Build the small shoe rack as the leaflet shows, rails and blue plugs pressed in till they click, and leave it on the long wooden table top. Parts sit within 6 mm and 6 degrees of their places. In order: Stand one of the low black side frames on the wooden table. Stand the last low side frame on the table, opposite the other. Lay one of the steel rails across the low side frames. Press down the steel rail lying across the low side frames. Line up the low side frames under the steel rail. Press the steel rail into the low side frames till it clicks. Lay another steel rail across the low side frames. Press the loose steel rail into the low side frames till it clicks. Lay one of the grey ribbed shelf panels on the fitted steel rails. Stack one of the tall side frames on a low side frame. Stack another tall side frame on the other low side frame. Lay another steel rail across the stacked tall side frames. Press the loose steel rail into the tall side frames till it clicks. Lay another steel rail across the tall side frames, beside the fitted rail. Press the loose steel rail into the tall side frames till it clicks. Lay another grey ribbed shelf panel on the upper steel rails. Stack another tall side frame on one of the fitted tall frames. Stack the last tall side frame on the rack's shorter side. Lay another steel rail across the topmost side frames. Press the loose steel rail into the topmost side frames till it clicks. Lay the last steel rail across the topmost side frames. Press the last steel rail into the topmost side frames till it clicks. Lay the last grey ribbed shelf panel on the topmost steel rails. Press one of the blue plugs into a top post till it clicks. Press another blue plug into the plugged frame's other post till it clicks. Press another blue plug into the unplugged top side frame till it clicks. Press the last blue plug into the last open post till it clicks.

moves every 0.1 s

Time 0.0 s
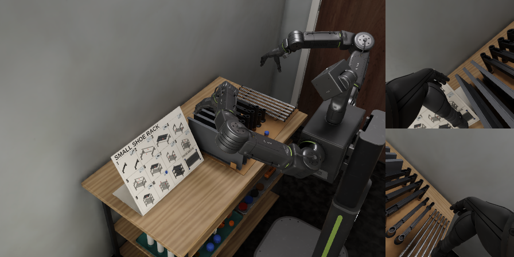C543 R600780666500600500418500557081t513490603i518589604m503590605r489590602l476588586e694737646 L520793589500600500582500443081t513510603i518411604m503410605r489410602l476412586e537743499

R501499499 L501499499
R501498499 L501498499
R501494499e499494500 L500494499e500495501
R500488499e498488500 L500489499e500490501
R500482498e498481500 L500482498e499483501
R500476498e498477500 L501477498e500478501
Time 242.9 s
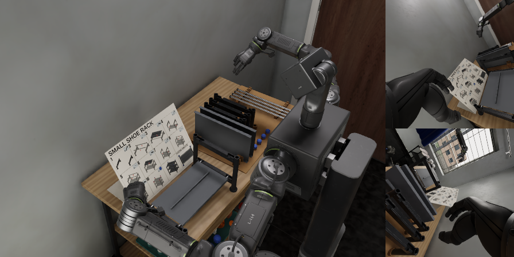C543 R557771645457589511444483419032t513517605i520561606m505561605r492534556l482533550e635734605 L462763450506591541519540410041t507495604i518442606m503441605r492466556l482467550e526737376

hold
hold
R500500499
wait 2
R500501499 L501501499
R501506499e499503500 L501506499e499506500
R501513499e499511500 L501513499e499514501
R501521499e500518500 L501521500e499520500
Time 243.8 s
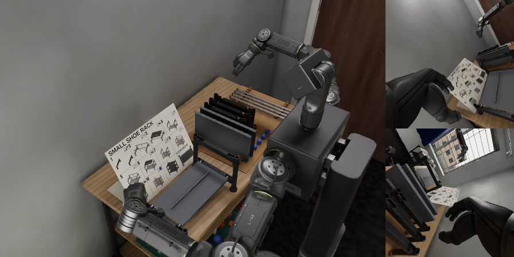C543 R556773644457590511444483419032t513517605i520561606m505561605r492534556l482533550e635735605 L462765450506591541519540410041t507495604i518442606m503441605r492466556l482467550e526738376

R501528499e499525500 L501528500e499524500
R501532499e499529500 L501532500e499527500
R501531500e499530500 L501531499e499529500
R501528500e499530500 L501528499e499529500
R501527500e499529500 L501527499e499529500
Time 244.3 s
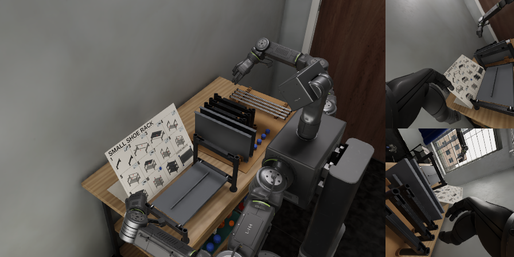C543 R556786644457589511443483419032t513517605i520561606m505561605r492534556l482533550e635747605 L462778450506591541519540410041t507495604i518442606m503441605r492466556l482467550e526749376

R501528499e499529500 L501528499e499529501
R501524499e499526500 L501525500e498527501
R501524499e499525500 L501524500e499525500
R501525499e499526500 L501525500e499525500
R501527499e499528500 L501527499e499527500
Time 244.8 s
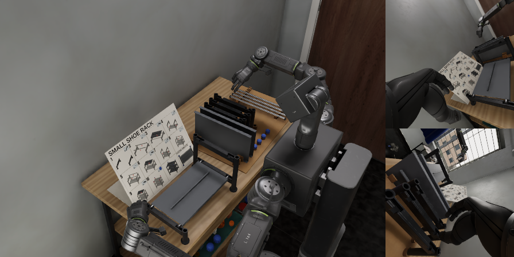C543 R556797644457590511444483419032t513517605i520561606m505561605r492534556l482533550e635758605 L462789450506591541519540410041t507495604i518442606m503441605r492466556l482467550e526761376

R501526500e499528500 L501526499e499529500
R501522500e499527500 L501522499e499529500
R501515500e499520500 L501515499e500520500
R501507499 Le498510501
hold
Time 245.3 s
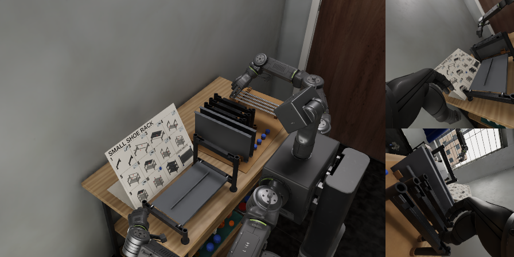C543 R556806645457589511443483419032t513517605i520561606m505561605r492534556l482533550e635768605 L462797450506591541519540410041t507495604i518442606m503441605r492466556l482467550e526771376

hold
L501500500
hold
hold
R500509498
R499517497
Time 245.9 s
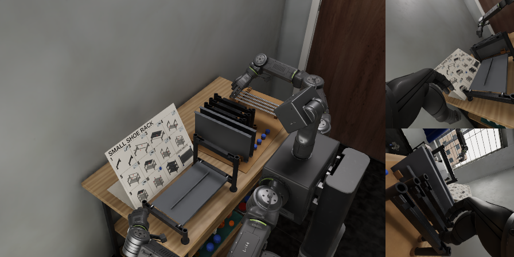C543 R556806644457589511444483419032t513517605i520561606m505561605r492534556l482533550e635768605 L462797450506591541519540410041t507495604i518442606m503441605r492466556l482467550e526771376

R499517497
hold
R501503499501500501500
hold
hold
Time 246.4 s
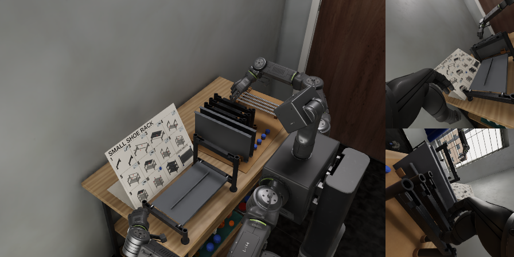C543 R556811644456589512444483419032t513517605i520561606m505561605r492534556l482533550e636769605 L462797450506591541519540410041t507495604i518442606m503441605r492466556l482467550e526771376

R501499500
R501503500
R501510500
R502515500499500500500
R502516500
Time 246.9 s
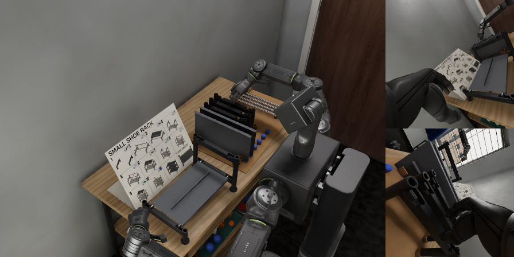C543 R556814644456589511444482419032t513517605i520561606m505561605r492534556l482533550e635770605 L462797450506591541519540410041t507495604i518442606m503441605r492466556l482467550e526771376

R501515500
R501514499
R501512499
R501510500
R501507500
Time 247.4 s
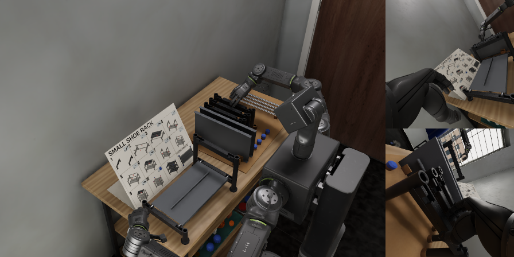C543 R556820644456589511444482419032t513517605i520561606m505561605r492534556l482533550e634773605 L462797450506591541519540410041t507495604i518442606m503441605r492466556l482467550e526771376

hold
hold
R501500499
hold
hold
Rt501511500i497491500m498492500
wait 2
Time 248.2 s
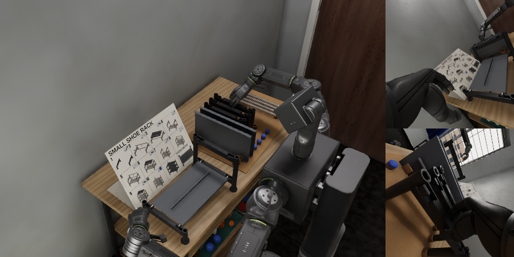C543 R556821644456589511444482419019t514524605i518555606m504556606r492534556l482533550e634773605 L462797450506591541519540410041t507495604i518442606m503441605r492466556l482467550e526771376

Rt500505499
Rt500508498i500495499m500495499
Rt501512497i500494498m500493498
Rt501514496i500492497m500492497
Rt501517495i500491497m500491496
Rt501520493i500490496m500491495
Rt501522492m500490495
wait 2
Rt498504499i499499500m501499500
Rt498507499i499498501m502498500
Rt498509498i498497501
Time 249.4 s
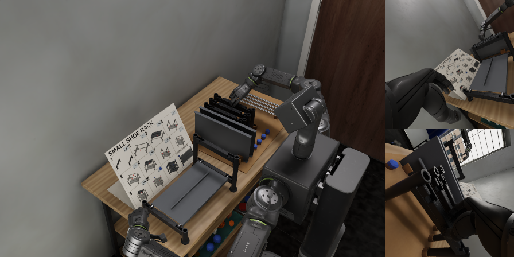C543 R556821644456589511444482419017t512525605i518554606m503555606r492534556l482533550e634773605 L462797450506591541519540410041t507495604i518442606m503441605r492466556l482467550e526771376

Rt499513497i499494500m502495499
Rt500515496i499492498m501493498
Rt500516494i500491497m499491496
hold
hold
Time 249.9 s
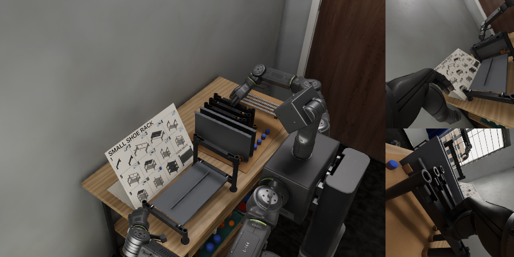C543 R556821644456589511444482419015t511526605i517553606m503555606r492534556l482533550e634773605 L462797450506591541519540410041t507495604i518442606m503441605r492466556l482467550e526771376

Rt498504499m499498499
R500498499t499506499m500497499
R501494499t499509498m500496499
R501489499t500514497m500495498
R501483500t501518495m500494498
R501476500t502521493
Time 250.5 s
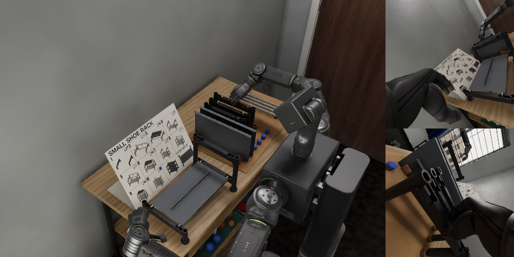C543 R556818644456589511444482419016t511525605i517553606m503554606r492534556l482533550e635772605 L462798450506591541519540410041t507495604i518442606m503441605r492466556l482467550e526771376

R500466499
R501461499500500500500e503485500
R501468499
hold
R501494499
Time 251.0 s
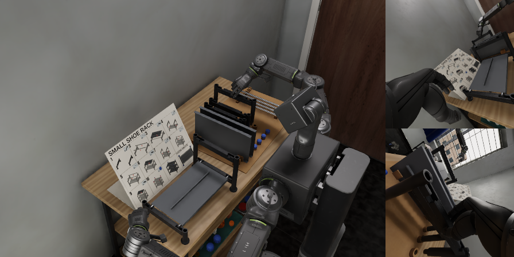C543 R556805644456589511443482419015t512527605i517554606m503555606r492534556l482533550e636767605 L462798450506591542519540410041t507495604i518442606m503441605r492466556l482467550e526771376

hold
hold
R501476497504500498500
R501453494507500495500
R499437487510499493500
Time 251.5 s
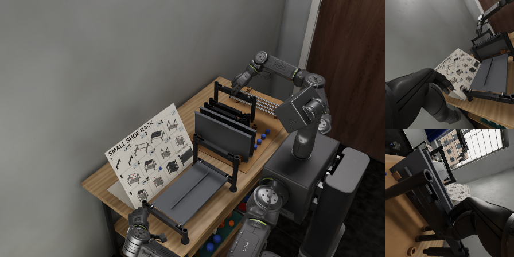C543 R556799644458590514443486419015t512527605i517554606m503555606r492534556l482533550e637765605 L462797450506591541519540410041t507495604i518442606m503441605r492466556l482467550e526771376

R496438479511499492500
R490444469511499492500
R484451461511499492500e498478498
R479460452509499492500e494473498
R474467445508498493500e491469497
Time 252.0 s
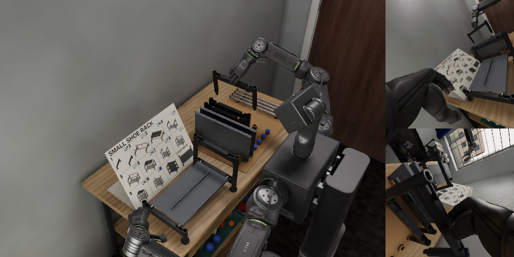C543 R551777631469591528444506418015t512527605i517554606m503555606r492534556l482533550e637756605 L462797450506591541519540410041t507495604i518442606m503441605r492466556l482467550e526771376

R471476440506499493500e486472497
R468482438505499494500e480476498
R466488438502499495500e475480498
R465492438500499497500
R464496438498499498500
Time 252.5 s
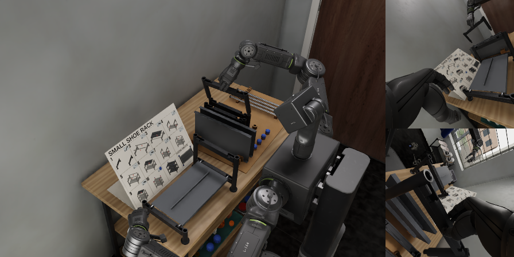C543 R538769606477591534446517418015t512527605i517554606m503555606r492534556l482533550e628746604 L462798450506591541519540410041t507495604i518442606m503441605r492466556l482467550e526771376

R463498438497500498500
R462499439495500499500e461485494
R462500440494500500500e459486492
R462501440493500501500
R462502440493501502500
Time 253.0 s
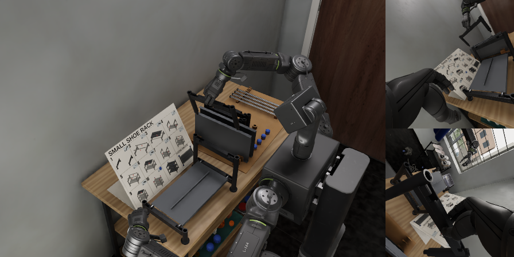C543 R521769580479593529446513417015t512527605i517554606m503555606r492534556l482533550e612739601 L462798450506591541519540410041t507495604i518442606m503441605r492466556l482467550e526771376

R463502440492501502500
R463502439492501503500
R464503439492501504500
R465504438493501505500e459495481
R467505438493501505500e460493478
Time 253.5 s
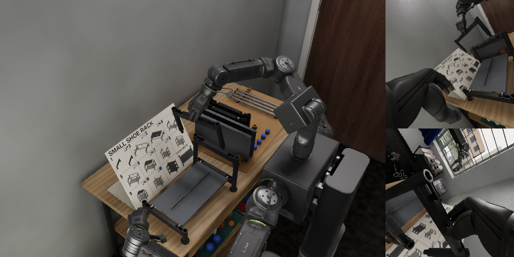C543 R505770554476595520444504417015t512527605i517554606m503555606r492534556l482533550e594737595 L462798450506591541519540410041t507495604i518442606m503441605r492466556l482467550e526771376

R468507437494501505500e460493475
R470509437495502506500e461494473
R470511437495502507500e461495470
R472514436496502507500e463494467
R474516436497502507500e463494463
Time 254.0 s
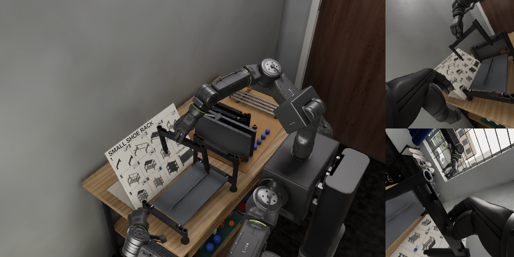C543 R491775527470594515442494419015t512527605i517554606m503555606r492534556l482533550e578733583 L462798450506591541519540410041t507495604i518442606m503441605r492466556l482467550e526771376

R476519436498502507500e464494459
R477521436498502508500e465495455
R478525437499501508500e466498452
R480529439499501507500e465512455
R482533445500501507500e465531464
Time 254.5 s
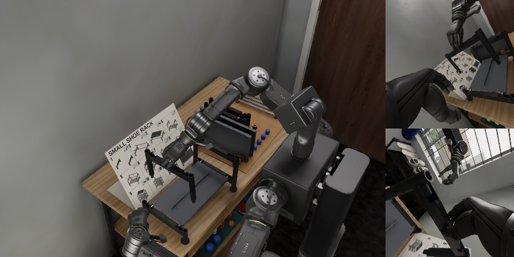C543 R480784501462591515441488420015t512527605i517554606m503555606r492534556l482533550e563732564 L462798450506591541519540410041t507495604i518442606m503441605r492466556l482467550e526771376

R485536453500502506500e466548473
R489536465500502505500e472555483
R493534476499501504500e479553489
R497523487499501503500e488538495
hold
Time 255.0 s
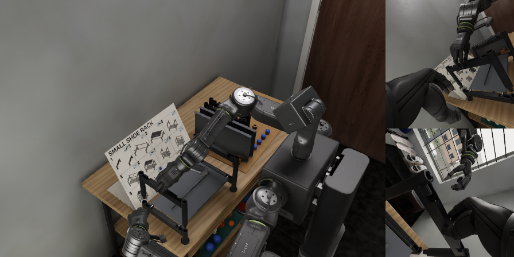C543 R475799486457589515440485422015t512527605i517554606m503555606r492534556l482533550e552751557 L462798450506591541519540410041t507495604i518442606m503441605r492466556l482467550e526771376

hold
R502500500
hold
hold
R502504501500499500500
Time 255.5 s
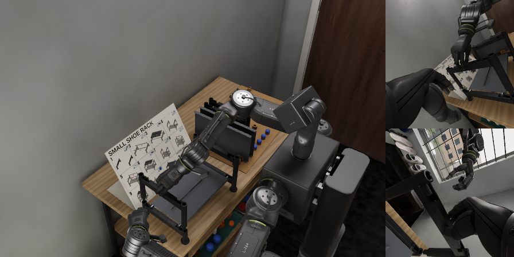C543 R475800486456589515440484422015t512527605i517554606m503555606r492534556l482533550e552753557 L462798450506591542519540410041t507495604i518442606m503441605r492466556l482467550e526771376

R503508502500498500500e499511502
R503510502e498517502
R502508501e499518503
R502507501e499517502
R502507501e498517500
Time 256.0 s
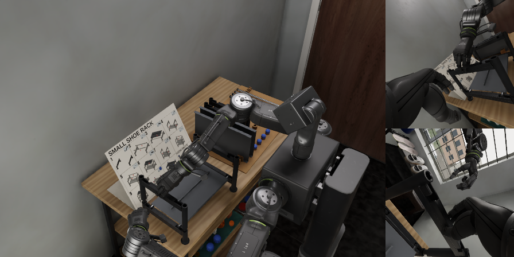C543 R475803486456589515441484421015t512527605i517554606m503555606r492534556l482533550e552758559 L462798450506591542519540410041t507495604i518442606m503441605r492466556l482467550e526771376

R502506500e499514500
R501505500e498514498
Re500509500
hold
hold
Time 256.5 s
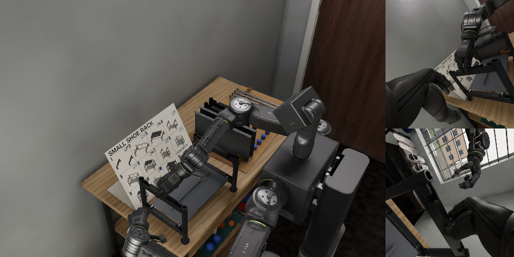C543 R475806486456589515441484421015t512527605i517554606m503555606r492534556l482533550e551763559 L462798450506591542519540410041t507495604i518442606m503441605r492466556l482467550e526771376

hold
hold
hold
R502499501
R503499501
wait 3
R502503501
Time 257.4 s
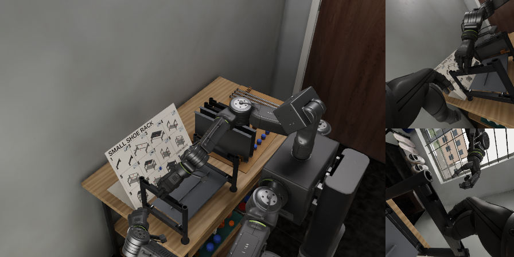C543 R475806486456589515441484421015t512527605i517554606m503555606r492534556l482533550e551763559 L462798450506591542519540410041t507495604i518442606m503441605r492466556l482467550e526771376

R502507501e499512499
R502509500e499517499 Le499502501
R501508500e500518499
R501505500e500512499
Le499496500
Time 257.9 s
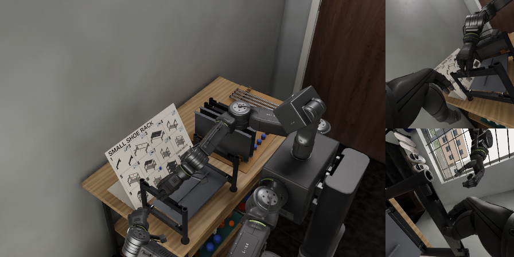C543 R475809486456589515441484421015t512527605i517554606m503555606r492534556l482533550e552768560 L462798450506591542519540410041t507495604i518442606m503441605r492466556l482467550e526771376

L502499500
hold
hold
hold
Rt496486499i500513500m500513500
Rt496478498i499512500m500512499
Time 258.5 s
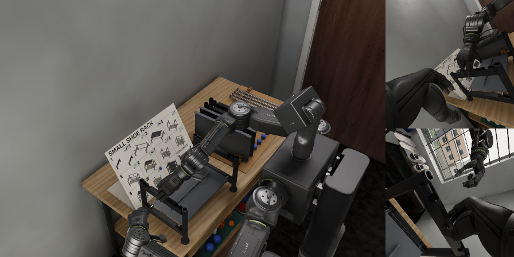C543 R475809486456589515441484421023t510524604i517559606m503560606r492534556l482533550e552769559 L462798450506591542519540410041t507495604i518442606m503441605r492466556l482467550e526771376

Ri498512500m500511499
Ri500509499m500508499
Rt499497500i501503499m500502500
Rt500503500i502500499
Rt500505501m501498500
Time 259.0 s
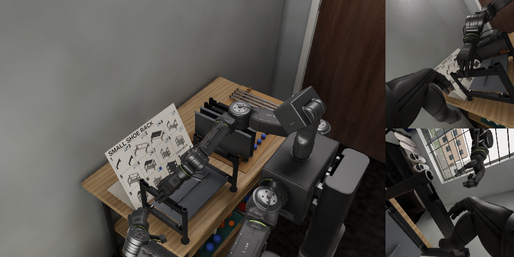C543 R475809486456589515441484421048t508508603i517568605m503569605r492534556l482533550e552769559 L462798450506591542519540410041t507495604i518442606m503441605r492466556l482467550e526771376

hold
Rt500503501
hold
Rt500501500
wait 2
R505484507500506499500t505505500i503495500m502495500 L503482498507499497500
R510470514500512498500t505511500i503490500m502489500 L504466496513499495500
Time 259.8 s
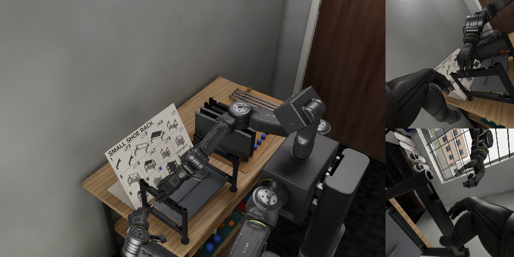C543 R476808487457589515440484422042t509512604i518567605m504567605r492534556l482533550e552768560 L462797450507590543520541411041t507495604i518442606m503441605r492466556l482467550e527771376

R516462524499516497500t504512500i502489500m501488500 L505452495519498493500
R522466533498518497500t502503500i500498500m500499500 L506450495520499493500
R528474544498520497500t502517495i499492498m500493497r500500498l500500498 L505455496518499493500
R532480553498522497500t500501500i500496500m500497500r500499500l500500499 L504464497515499494500
R535486558498524496500t499501501e525486537 L503477499
